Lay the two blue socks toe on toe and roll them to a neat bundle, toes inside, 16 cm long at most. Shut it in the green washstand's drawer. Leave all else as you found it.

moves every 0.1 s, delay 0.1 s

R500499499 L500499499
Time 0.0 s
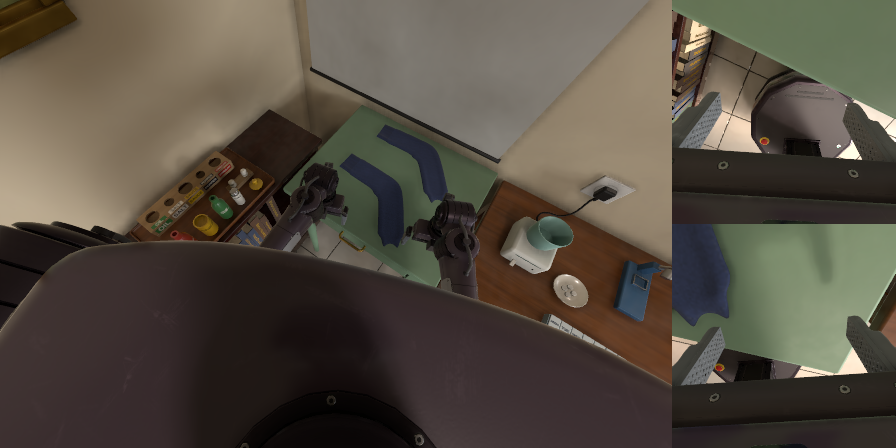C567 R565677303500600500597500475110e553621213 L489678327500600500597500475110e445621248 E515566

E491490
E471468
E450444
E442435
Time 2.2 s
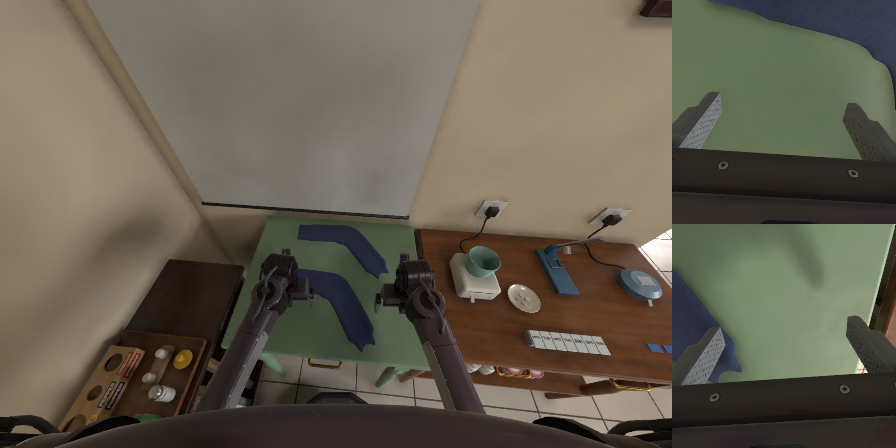C551 R544683312500600500600500500110e558628221 L466685317500600500600500500110e444628226 E500550

B540531446
B533526455
B525519467
B515512480
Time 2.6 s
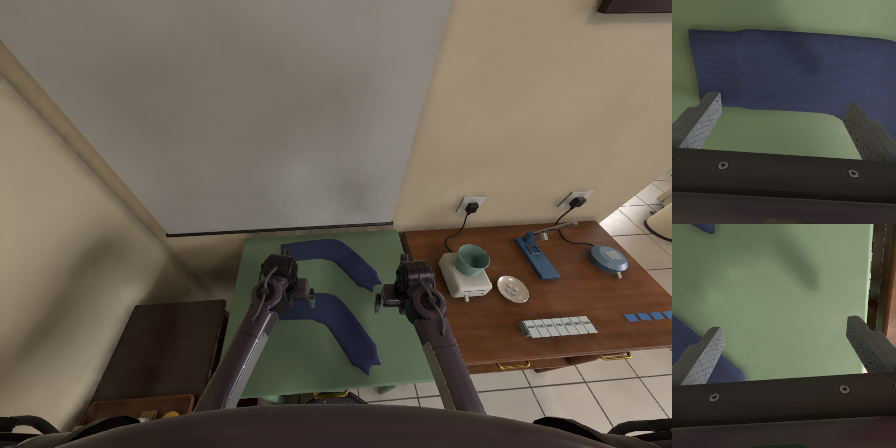C551 R545683311500600500600500500110e558627220 L466685316500600500600500500110e444628226 E500550

B505504492
hold
hold
hold
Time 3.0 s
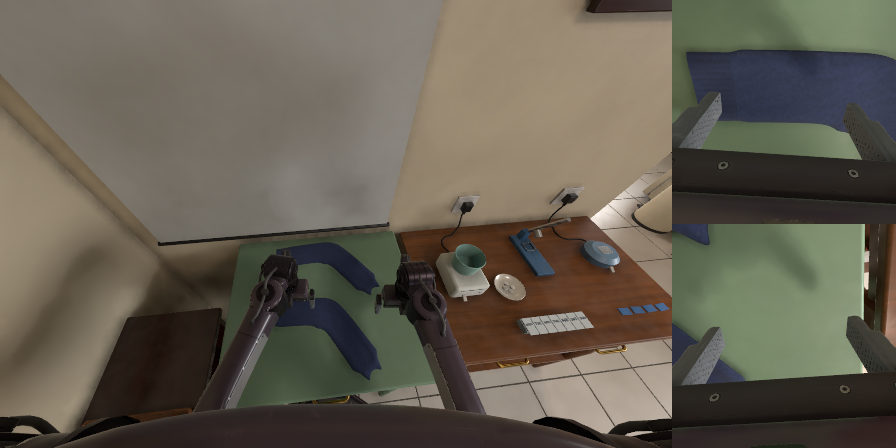C551 R544683312500600500600500500110e556627222 L465684317500600500600500500110e442628229 E500550

hold
hold
hold
hold
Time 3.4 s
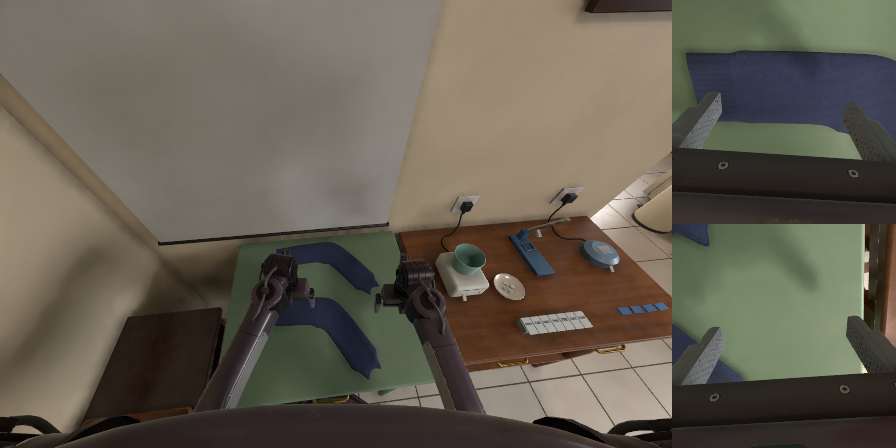C551 R544683312500600500600500500110e556627222 L465685317500600500600500500110e442628229 E500550

hold
hold
R495494507502493501485 L496497511507498501485
R490489516504486501470 L492494523513497501470
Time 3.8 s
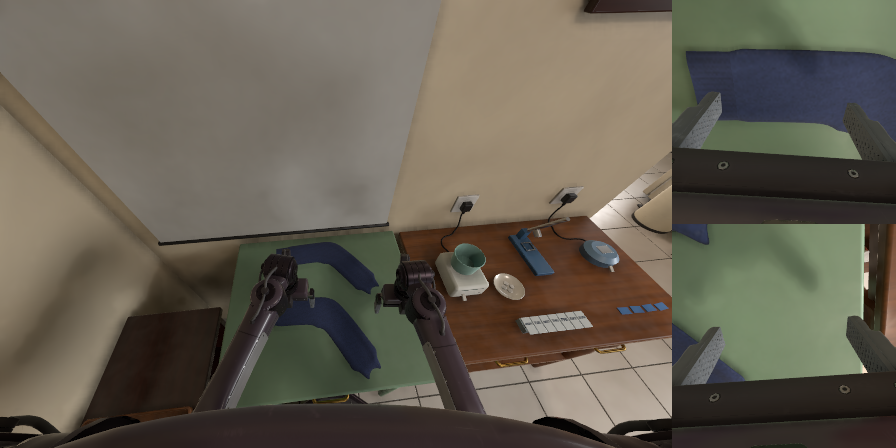C551 R544683313500600500600500501110e555627222 L465684318500600501600500500110e442628230 E500550

R488488519504484501500 L490493527515497501500
R488490518504483502460 L489495528516496501460
R488492519505483502460 L490496528516496501473
R487494519505484502460 L490496528516496502476
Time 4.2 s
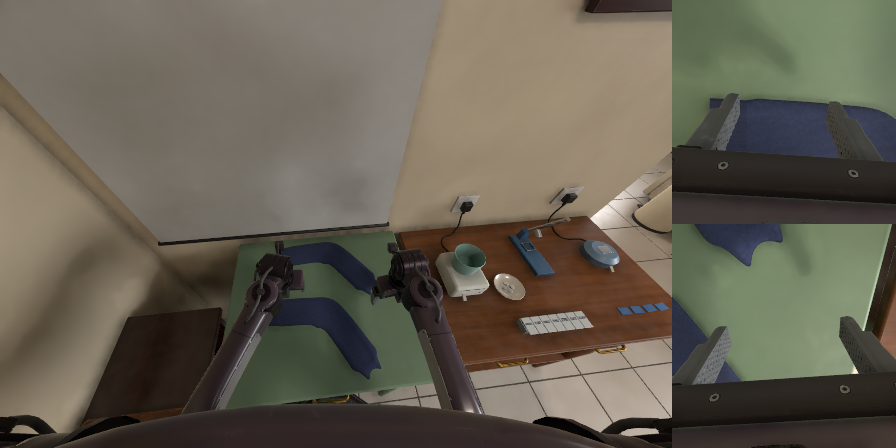C551 R539679321496600506596502526091e553628227 L461682330497597524600501506070e437628230 E500550

R487497520505484502470 L489497529516496502500
R487499521504483502475 L488498531516496501491
R486501522504483502500 L488500532516497501500
R485503522505484502491 L488502532516497501491
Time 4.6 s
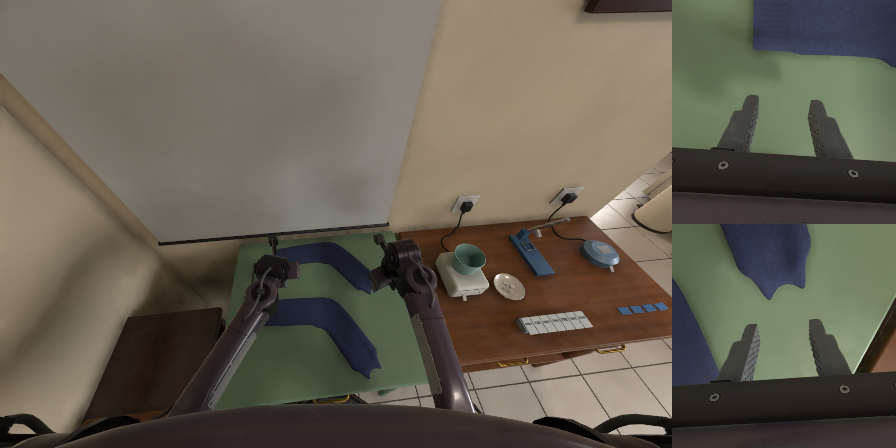C551 R533678331491599511586502551044e549627234 L456681344493588546599501512044e432627233 E500550

R486505522505484502500 L488503532516496502500
R487506521504485502500 L489503530515496502500
R491503513503491501500 L493501519510498501500
hold
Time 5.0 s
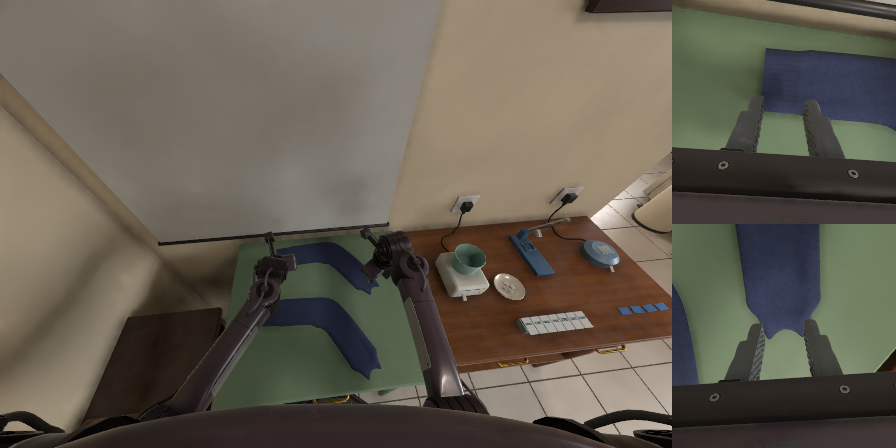C551 R527680340486598514573501569035e547626242 L451683358488576564598501518035e431626237 E500550

hold
hold
R501500499
hold
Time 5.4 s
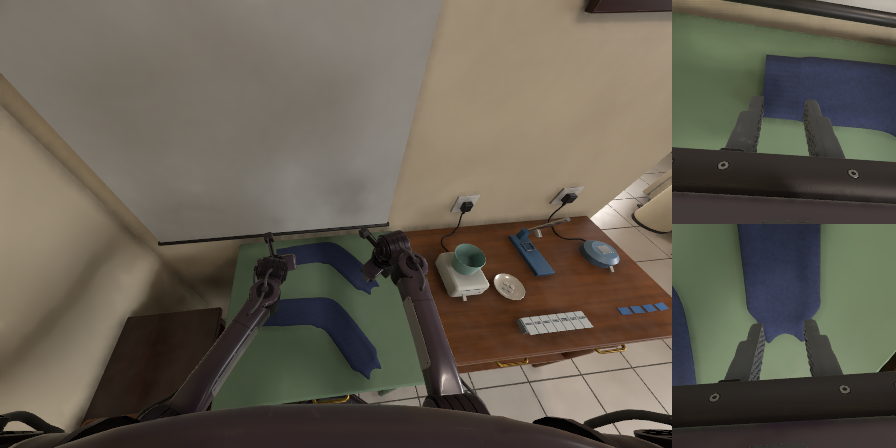C551 R527680340486598515572500569035e547626243 L451683358488575565598500518035e431626238 E500550

R499508500 L499507504
R498523500 L498519511
R497532501 L497525516
R496532503 L497524518
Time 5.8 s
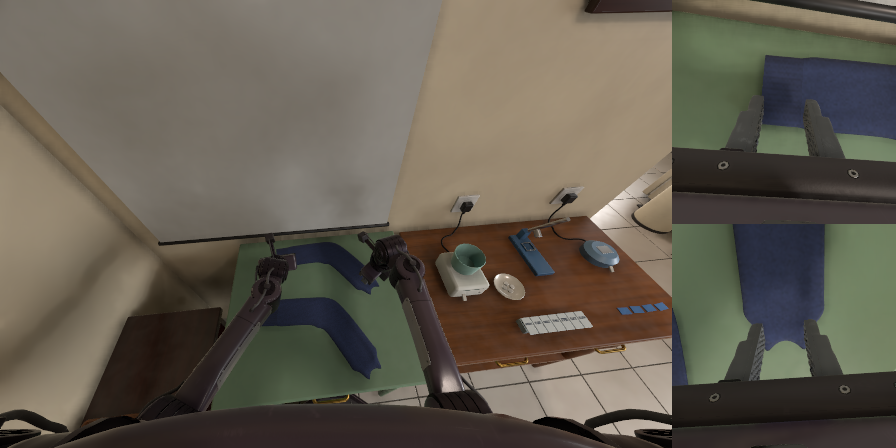C551 R526687341486598515572500569035e548626244 L450689362488575565598500518035e432626241 E500550

R497524503 L498518515
R498513501 L499510509
R499505499 L499506501
L499506499
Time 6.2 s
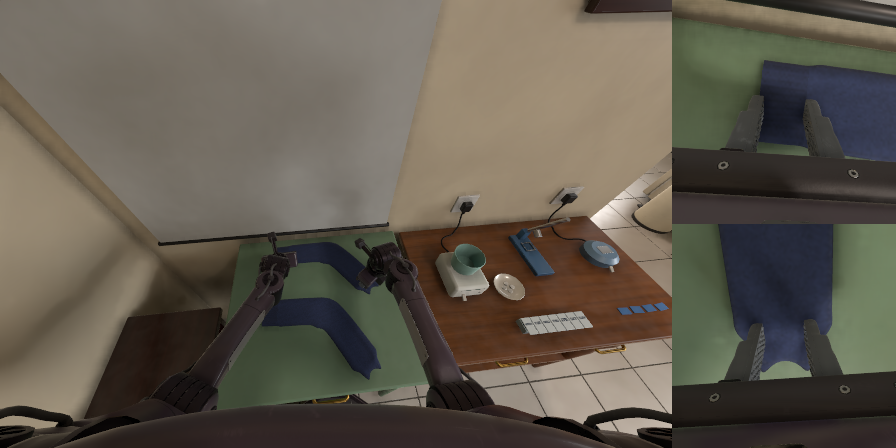C551 R525696343486598515572500569035e549625247 L449694368488574566598500518035e435625249 E500550

R499505499499500500492 L499506499499500500492
hold
hold
hold
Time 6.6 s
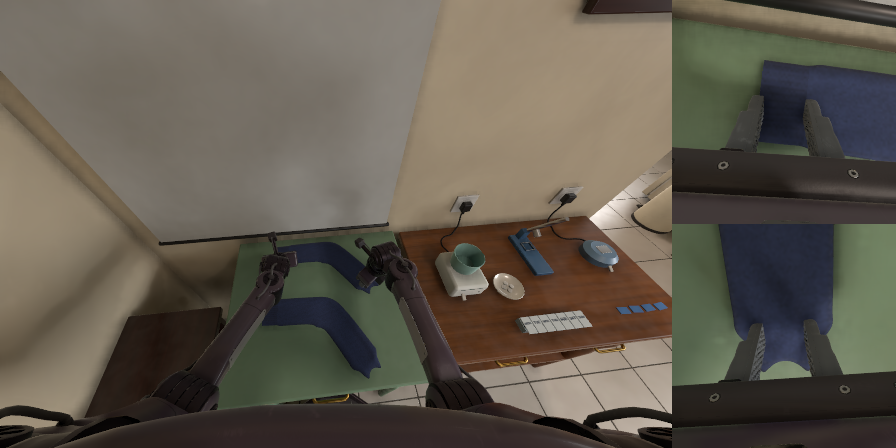C551 R525696343486598515572500569035e549625249 L449694369488574566598500518035e436625250 E500550

hold
R500505498500500500492
hold
R500505498500500500492
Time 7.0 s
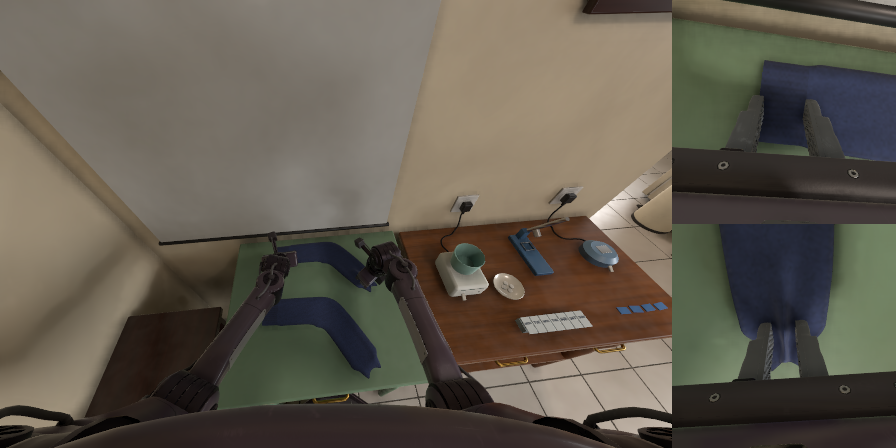C551 R524696344485598515572500569020e549625249 L449694369488574566598500518031e436625250 E500550

L499506498498501500492
R501505498499500500495
L500506497499500499492
R500505497499500500497
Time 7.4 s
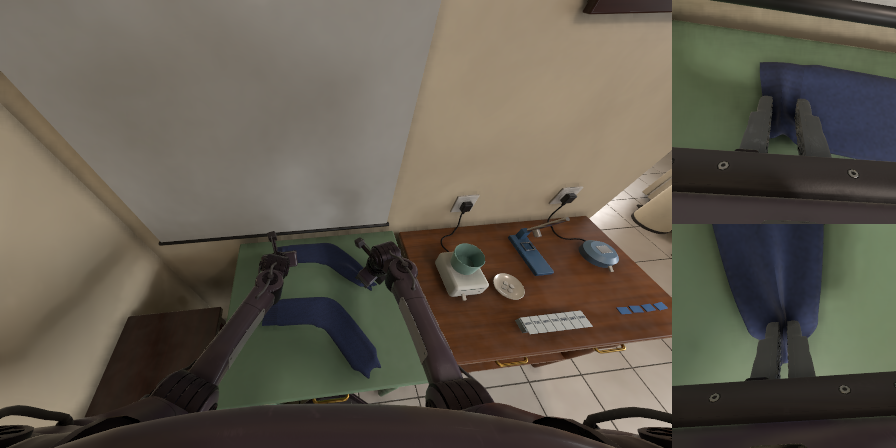C551 R524696344485598515572500569006e549625248 L449694369488574566599500517014e435625250 E500550

L500506497498500500494
hold
L500506497499500500497
R500505497500500500497
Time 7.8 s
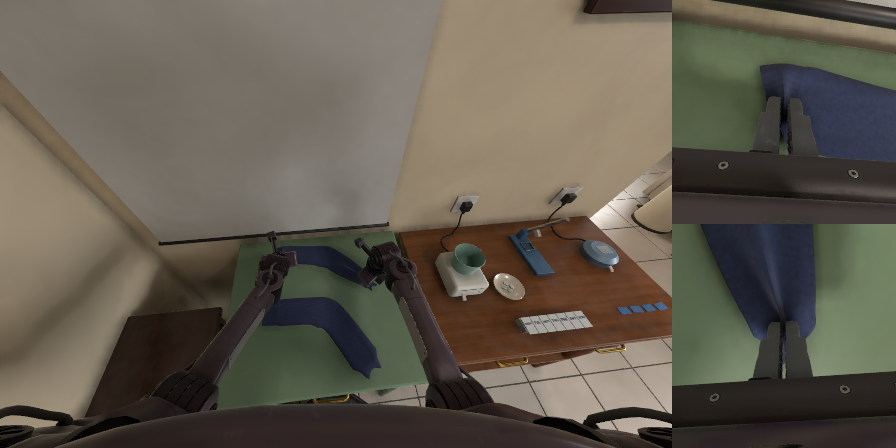C551 R524695343485598515572500569003e549625248 L449694369488574566598500517004e436625250 E500550

hold
hold
L500506497498500500497
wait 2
R499485494499501500500 L504487492499501500500
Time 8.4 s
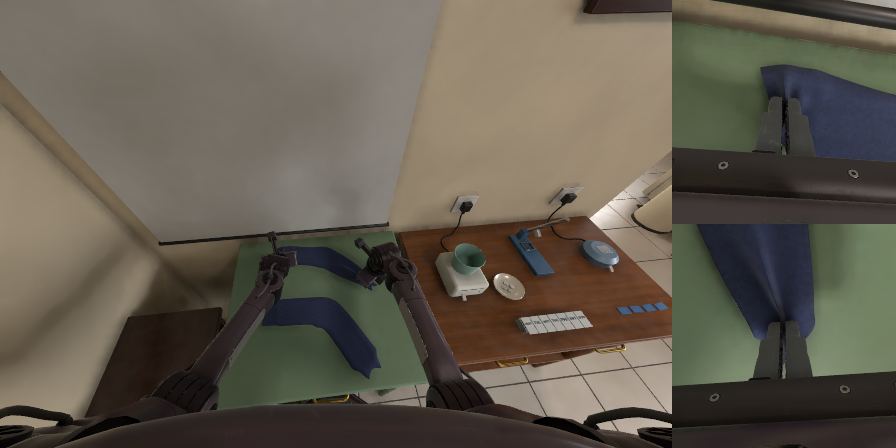C551 R524695343486598516572499569003e549625248 L449694369488574566598500518003e436625250 E500550

R497465489499502500500 L509468486499502500500
R497454485500502500500 L511457483500502500500
R499456479500502500500 L512458477500503500500
R502460471500503500500 L514460473500503500500
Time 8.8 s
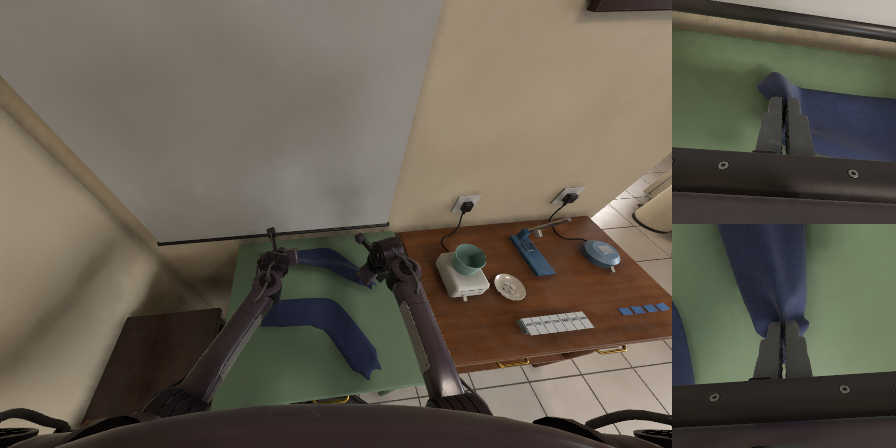C551 R524683338486598516574500568003e548626240 L452683363490575566599500515003e433626241 E500550

R505464463499504500500 L516464471500503500500
R508475458499504500500 L517474468500503500500e485498482
R509486455499503500500 L517486465500503500500
R509496451499502500500 L518496463500503500500
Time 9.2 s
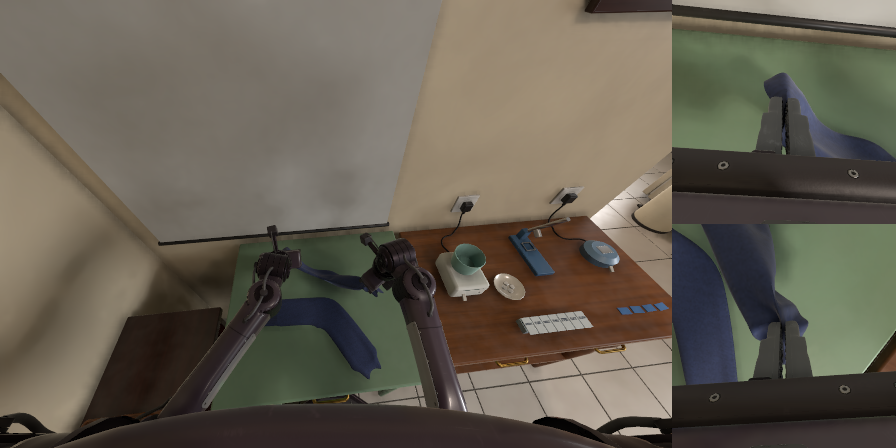C551 R525669324487598517577500564003e546627227 L459668352493575566599500510003e427626233 E500550

R509502452500502500500 L518501465500503500500
R506502470500502500500 L511502478
R502500490 L504501492
hold
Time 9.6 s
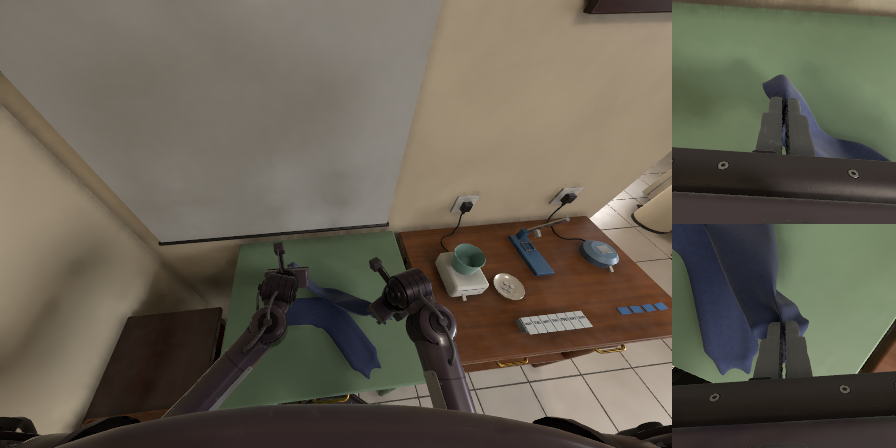C551 R529668307487598517579500561003e549625210 L465668339496575566600500506003e422625227 E500550

R500501501
hold
hold
R500499497 L500498497
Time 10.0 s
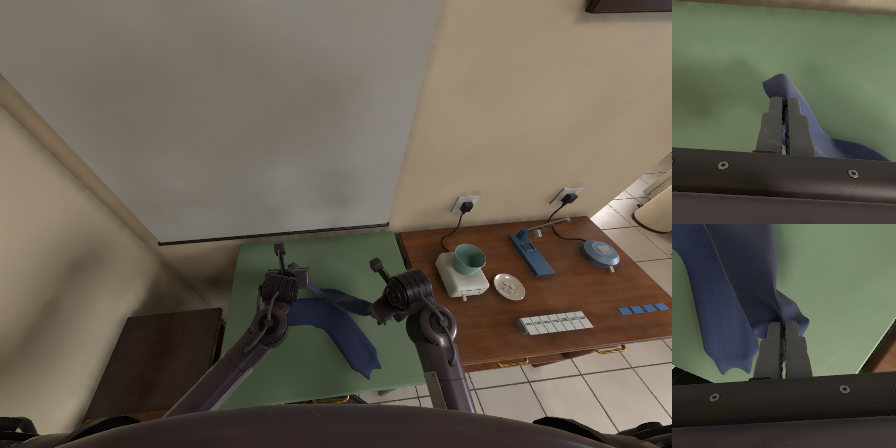C551 R529668306487598516579500561003e549625209 L466668338496575566600500507003e423625226 E500550

R501499496 L500498497
hold
L501499499
hold
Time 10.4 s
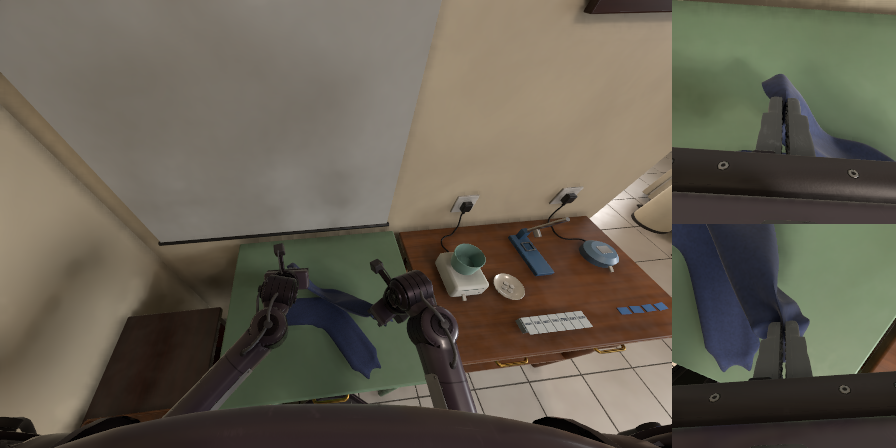C551 R529668306487598516579500561003e549625208 L465668338496575566600500507003e422625226 E500550

hold
R493503484 L493502484
R486506469 L485506470
R485508465 L483509466
R487511469 L484511470
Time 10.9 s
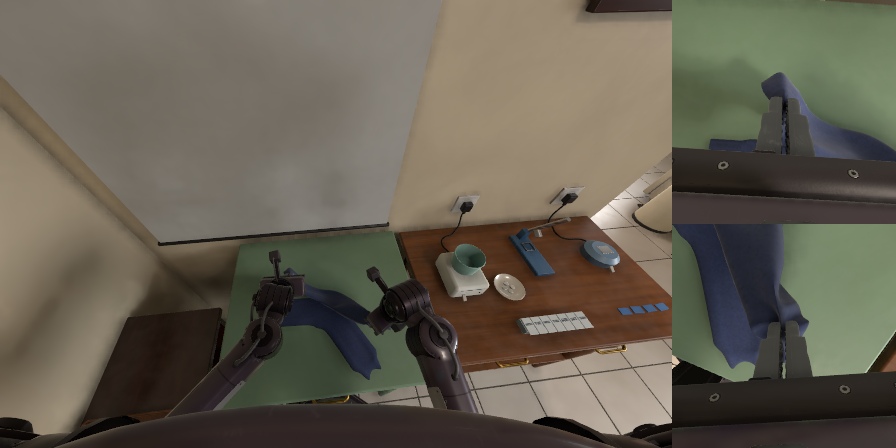C551 R526669299488598516579500561003e554623202 L462669331496575566600500506003e418623219 E500550

R490517474 L485517476
R491521477 L486521479
R493523480 L489524483
R496525483 L490524487
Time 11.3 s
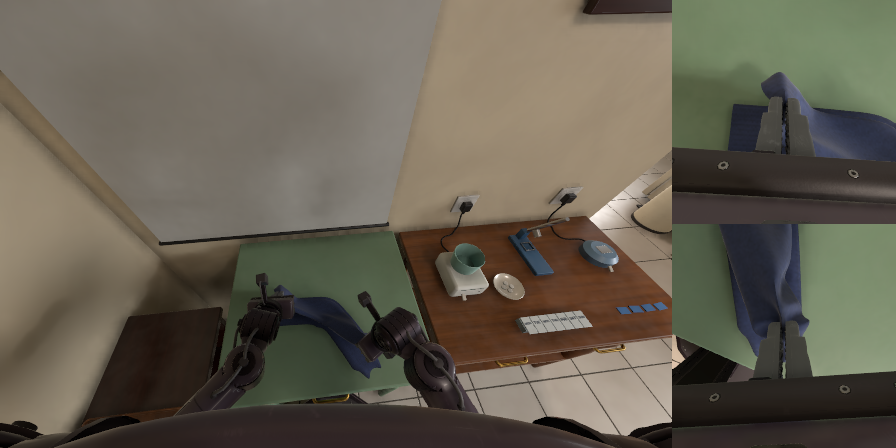C551 R521677288488598517579500561003e569620199 L456676321496575566600500506003e413619210 E500550

R498525487 L492525490
R500525490 L494524493e498500500
R501523494 L496520496e499501503
R500519496 L498513498
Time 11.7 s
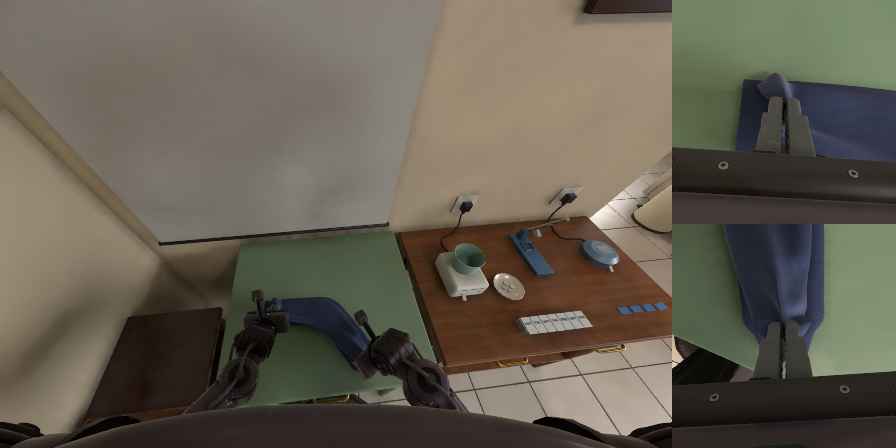C551 R520688282487598516579500561003e576618199 L452687316496575566600500507003e412618207 E500550

R500513498 L500506498
R500509499
hold
R500501499
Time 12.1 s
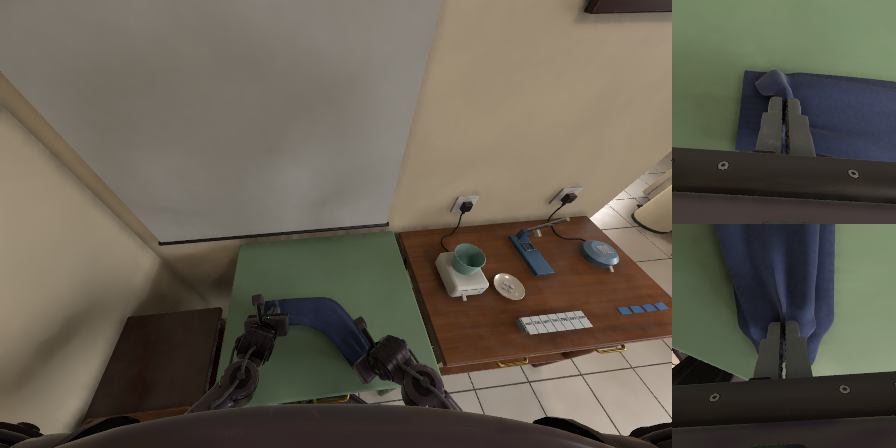C551 R519695281487598516579500561003e577618200 L451691316496575566600500507003e412618207 E500550

hold
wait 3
L500500500
hold
hold
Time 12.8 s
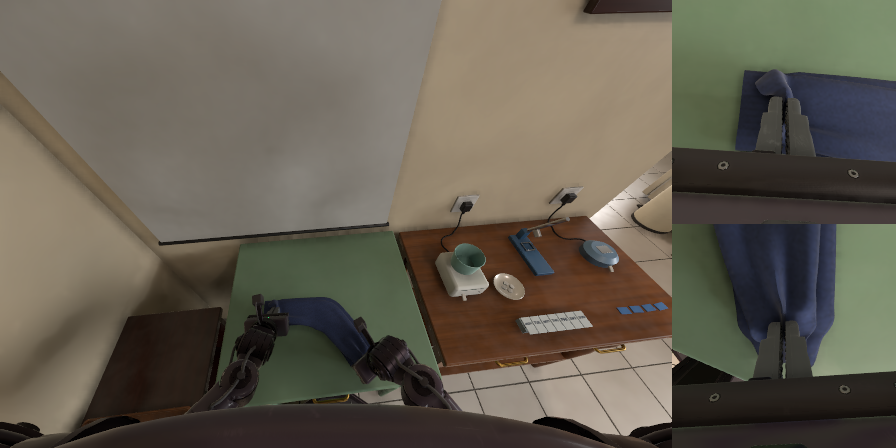C551 R519695281487598517579500561003e577619200 L451691316496575566600500506003e412618208 E500550

L500499500
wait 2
R500500499500500500540 L501500499500500500540
R500500499500500500540 L501500499500500500540
R501500499500500500540 L500499499500500500540
R501500499500500500540 L500499499500500500540
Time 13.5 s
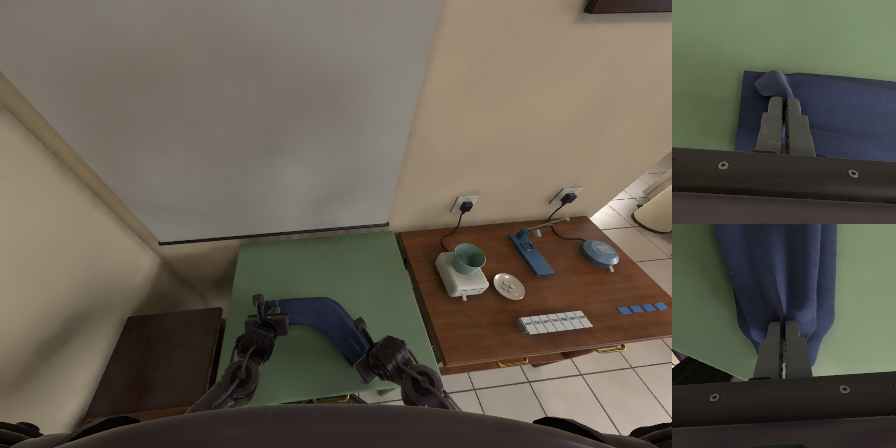C551 R519695281487598516579500561003e577619201 L451692316496575566600500507008e412618208 E500550

R500500499500500500540 L500499499500500500539
R500500499500500500534
R500500500
hold
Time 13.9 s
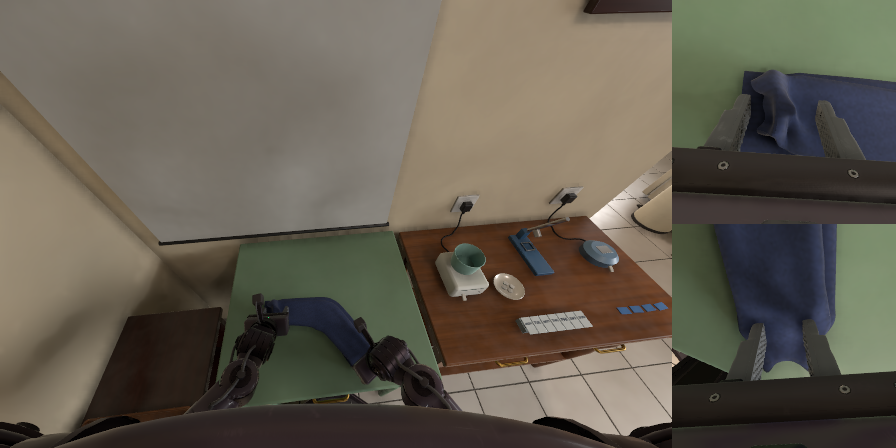C551 R520695281487598516579500561040e577619200 L451691316496575566600500507061e412618208 E500550

R500491500501499500500 L500491500500501501500
R500476499502497499500 L501476500500503501500
R502469501504494497500 L504469497500506500500
R506471504507490495500 L509472494499511500500
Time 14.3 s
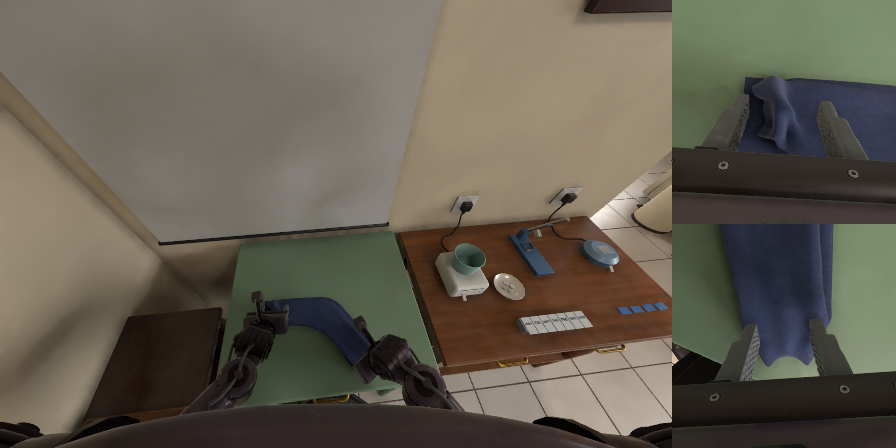C551 R519690281488598517578499563045e578618200 L451686316497575566600501504061e410617207 E500550

R511474507508487493500 L518475489499514501500
R518476510509486493500 L528477483499515501500
R523478513509486493500 L537480478498515500500
R526481514509486493500 L542483474498515500500
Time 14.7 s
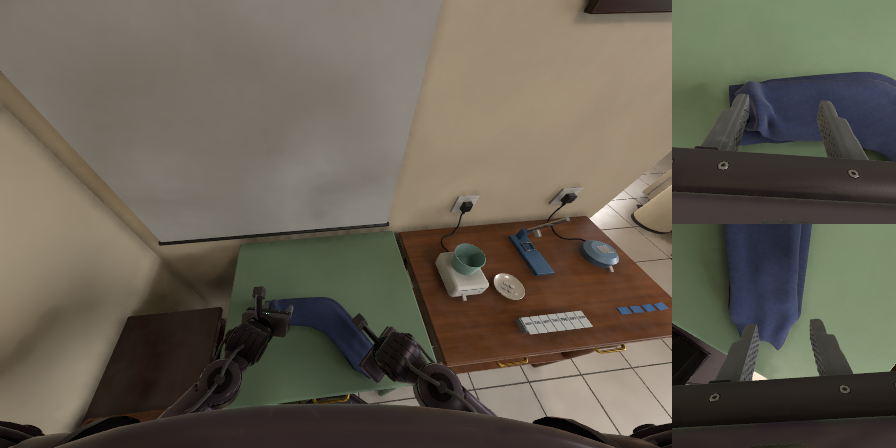C551 R525678284493596527565484575045e594613208 L459675312509576564599501485061e404612205 E500550

R526483516509486492500 L543486473499516501500
R525486515509486492500 L542490473499515501500
R524489515509486493500 L539495475499515500500
R522491514509486493500 L536500477499515500500
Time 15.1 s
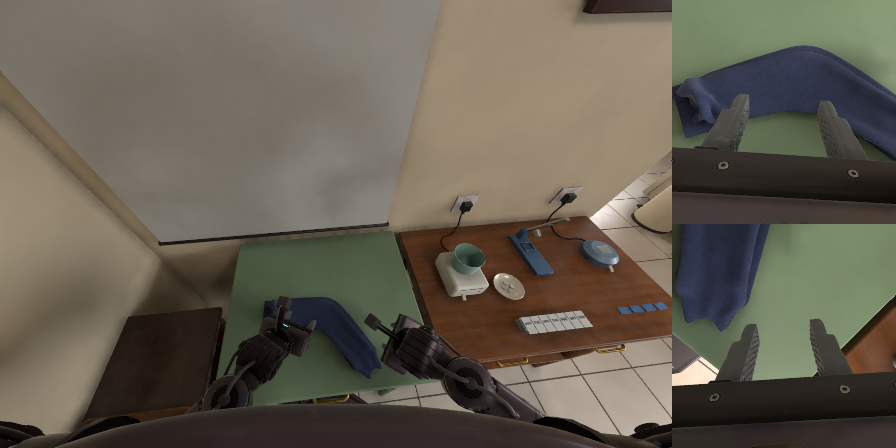C551 R536671292497592539544466583045e606605214 L477669300523578558593502462061e403612205 E500550

R520491513510486493500 L535504477498516501500
R520492512510486493500 L534507477498516501500
R520494512509486492500 L533510478499515500500
R520494512509486492500 L533514477499515500500
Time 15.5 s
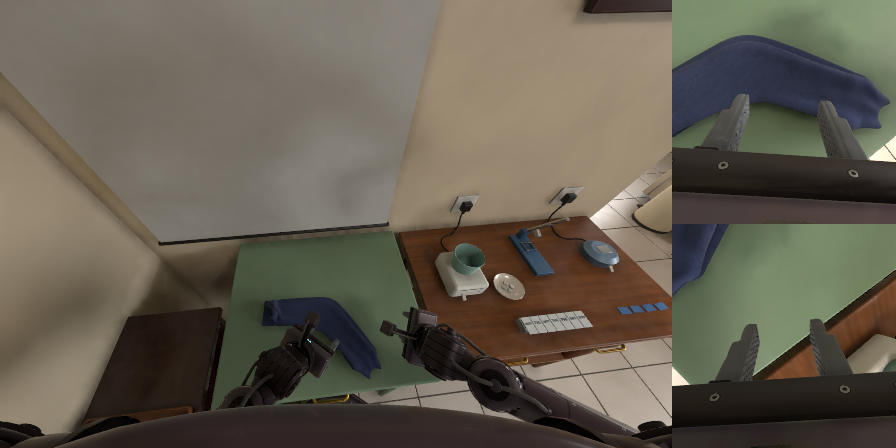C551 R545667298497586551521451584045e618592221 L493670290535580550581502441061e406614206 E500550

R520495512510486493500 L533518477498515500500
R519496512510486493500 L533522477498515500500
R514497509507490494500 L525517482499512500500
R506498504503495497500 L511507491
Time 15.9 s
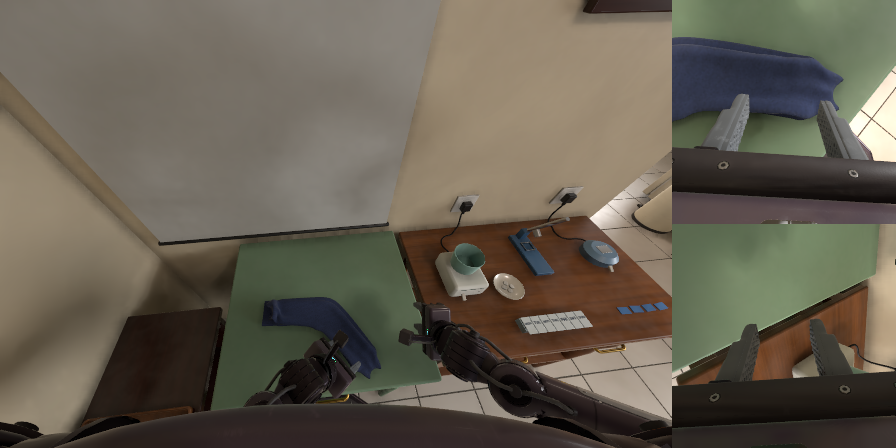C551 R554665304494578562496438578045e624581225 L508679281544581539565500424061e411618209 E500550

L501501497
hold
hold
hold
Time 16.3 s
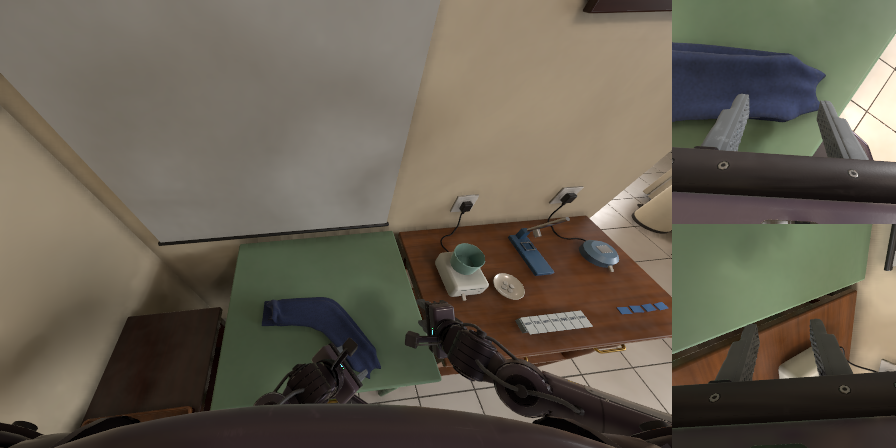C551 R556665305493577564491436576045e624579225 L511681278546581536562500421061e412618209 E500550

hold
R499500500 L499500500
R498500500 L498500500
hold
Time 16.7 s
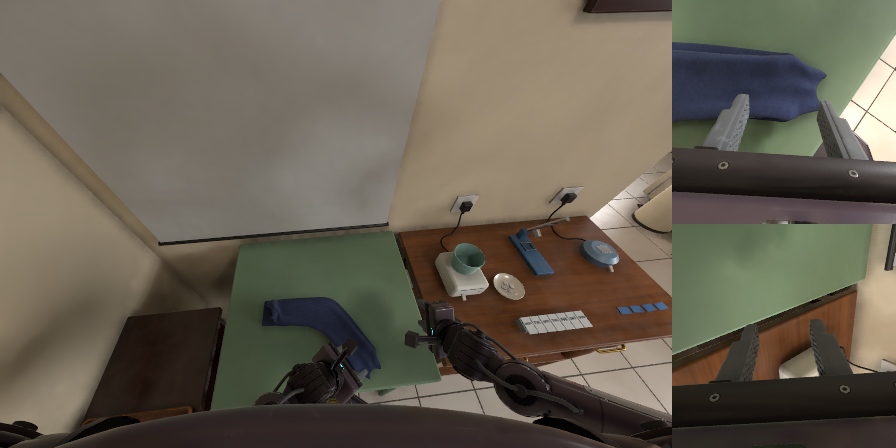C551 R556665305493577564491436576045e624580225 L511681279546581536562500421061e412618209 E500550

hold
hold
L512509509
L524519518
L521527515
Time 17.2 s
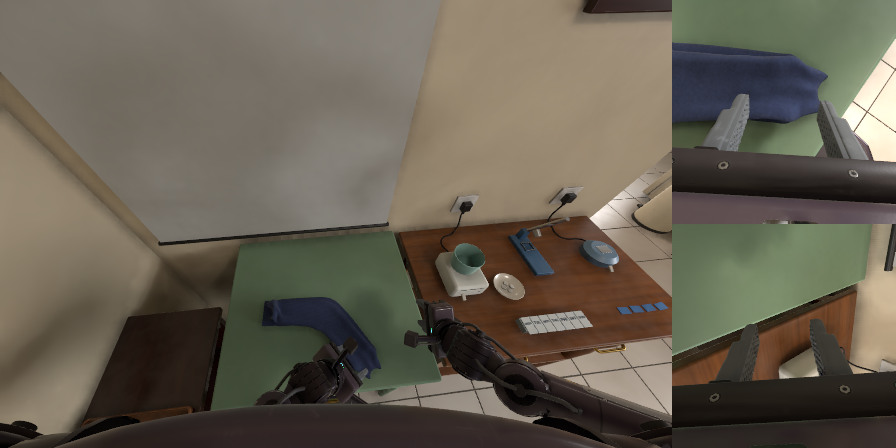C551 R556665305493577564491436576045e624580225 L513683280546581536562500421061e415620211 E500550

L511530508
L503522502
L499511499
L498504498
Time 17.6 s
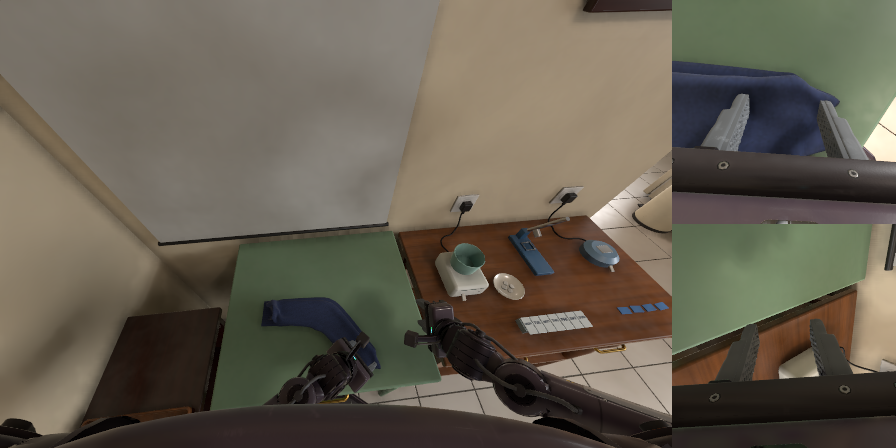C551 R555665305493577564491436576045e624580225 L519694285546581536562500421061e422624215 E500550

hold
hold
L498504498499501501492
R499499500
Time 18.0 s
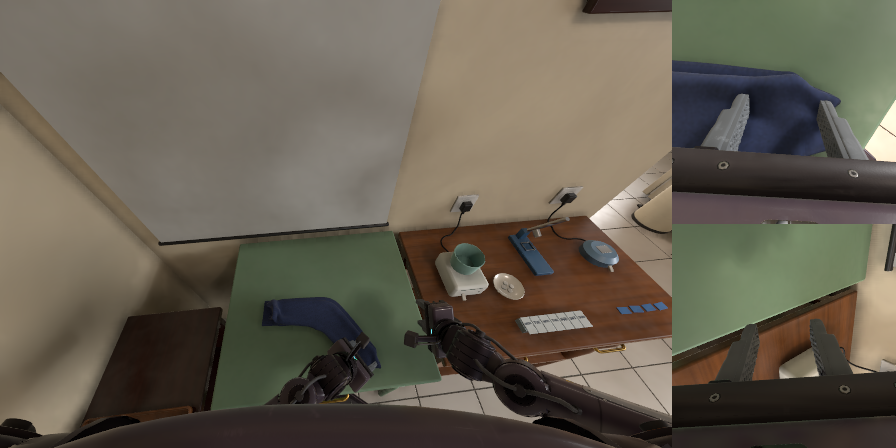C551 R555665305493577564491436576045e624580225 L519694285547580537562500421061e423624215 E500550

L498504498499500500492
hold
L498504498499500500492
hold
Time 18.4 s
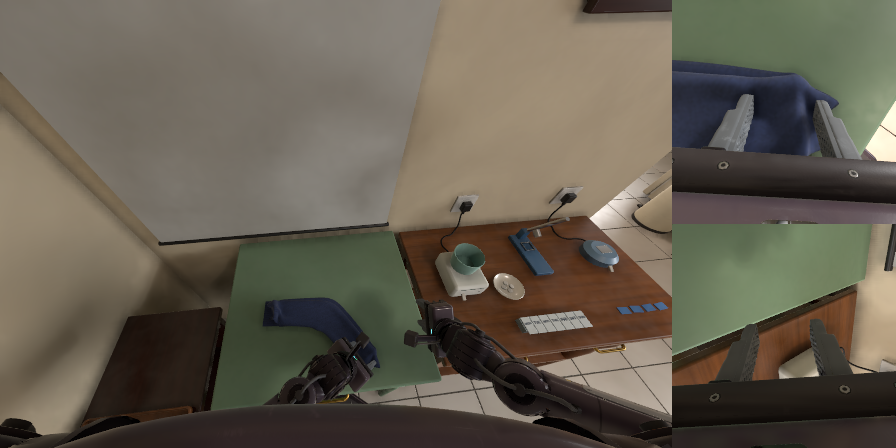C551 R555665305493577564491436576045e624580225 L519694286547580537561500421053e423624215 E500550

L498504497499500501492
hold
L498504497499500500492
hold
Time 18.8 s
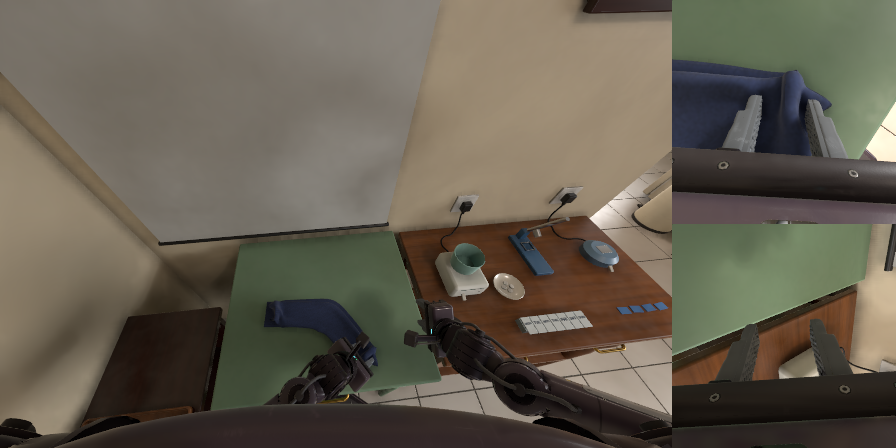C551 R555665305493577564491436576045e624580225 L519694286546581537562501421039e423624215 E500550

L498504497499500501492
hold
L498504497499501500492
hold
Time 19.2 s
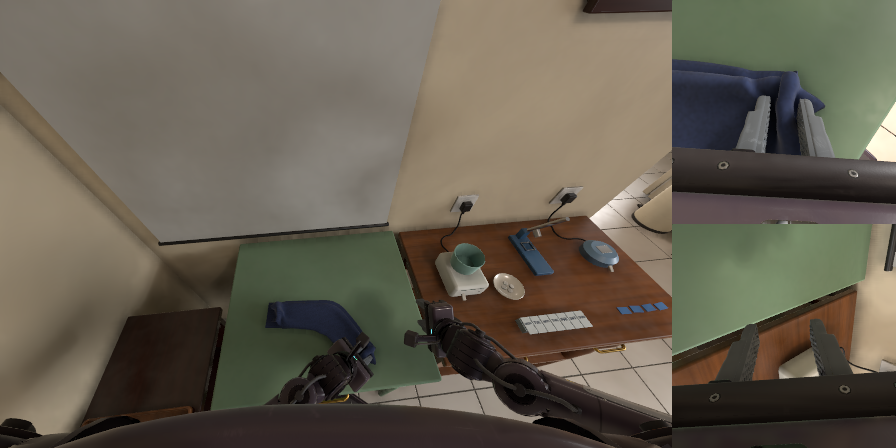C551 R555665305493577564491436576045e624580225 L519694286546580537562501421024e423624215 E500550

L498504497499500501492
hold
L498504498499500501496
hold
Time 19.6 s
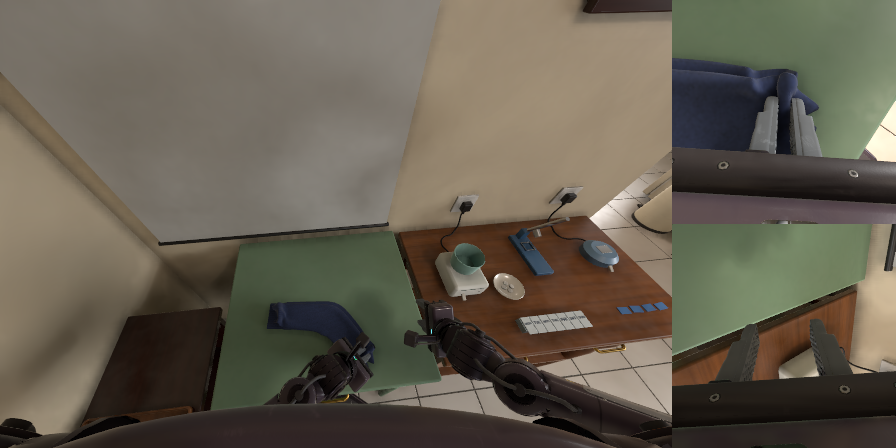C551 R555665305493577564491436576045e624580225 L519694285547580537561501421010e423624215 E500550

L498504498499500500497
hold
hold
hold
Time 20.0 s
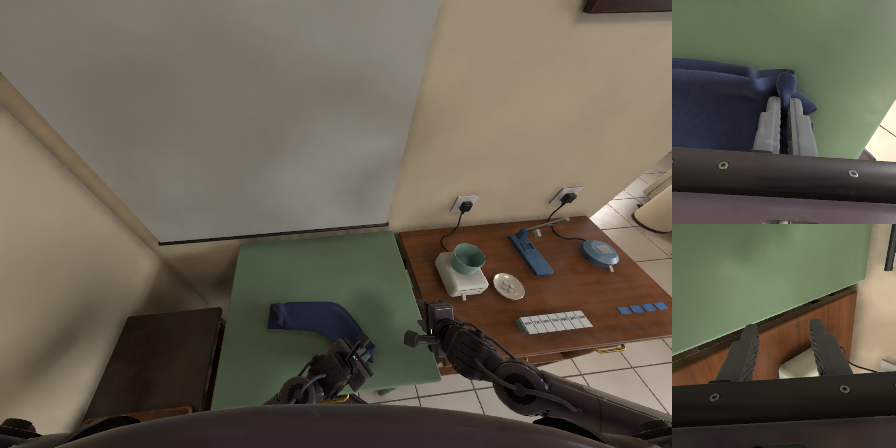C551 R555665305493577564491436576045e624580225 L519694286547580536561500421006e423624215 E500550

L498495499493500496500
L497487500487500491500
L496482502486500489500
L494482504486500489500
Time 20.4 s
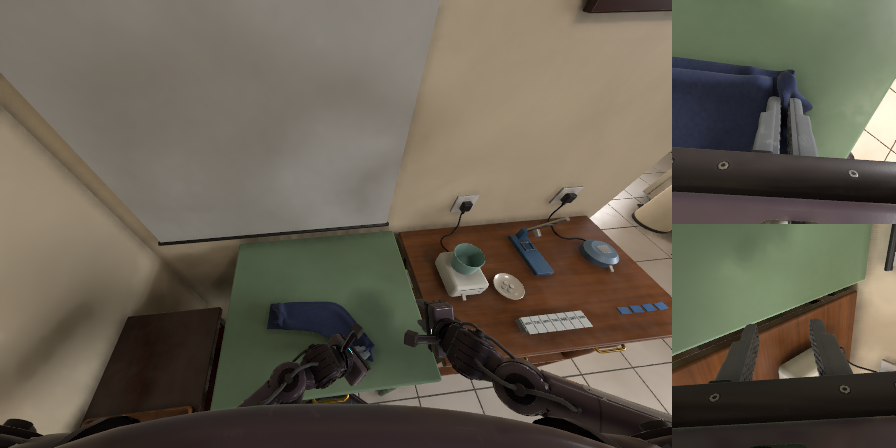C551 R555665305493577564491436576045e624580225 L519691286554580527561485422006e423624214 E500550

L493483507486500489500
L490485510486501489500
L488489513486501489500
L486494515485500489500
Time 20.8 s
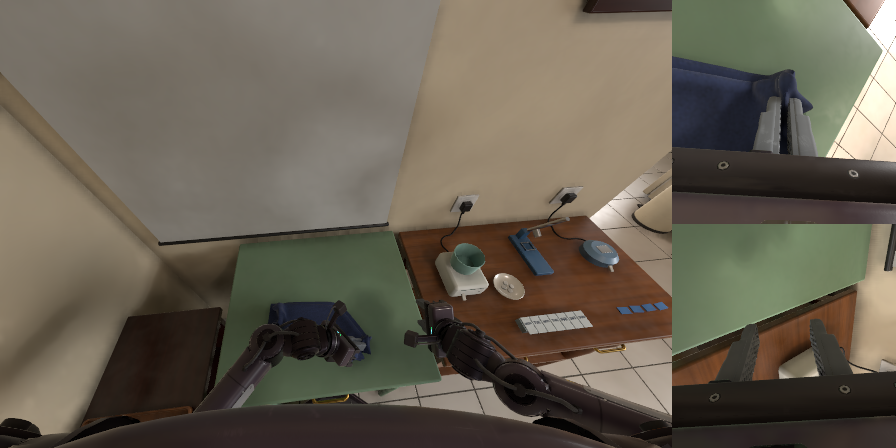C551 R555665305493577564491436576045e624580225 L515684290566574511556460428006e427625217 E500550

L485501517485500489500
L484507518486501489500
L484514518487501489500
L486518516488500491518
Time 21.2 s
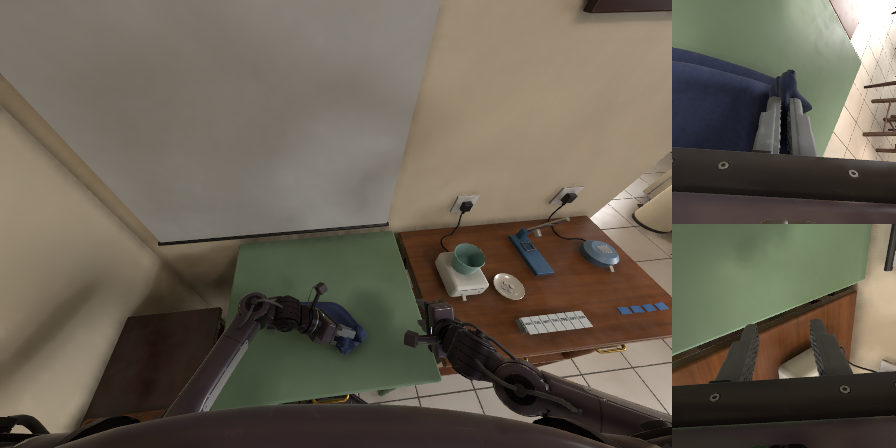C551 R555665305493577564491436576045e624580225 L509686297578562495547436439006e429627231 E500550

L491512509493500495500
L496504503
L499500499500500500500
L497499498501500501500
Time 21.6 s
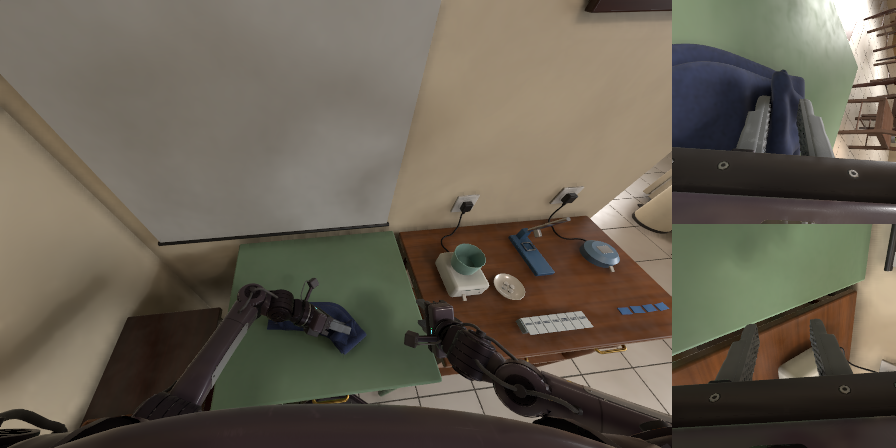C551 R556665305493577564491436576045e624580224 L507690301582556490542428445024e430626242 E500550

L489494501505500504500
L481489502509499507500
L484485498512499509500
L491483493514500510500
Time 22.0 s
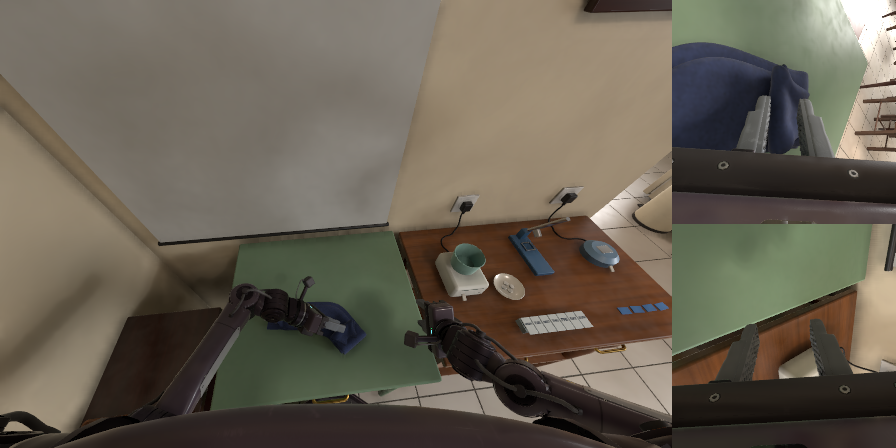C551 R555665305493577564491436576045e624580224 L501687301577563496548437439024e427626237 E500550

L498482489514500511500
L501482486514500511500
L502483485515500511500
L503485484515500511504
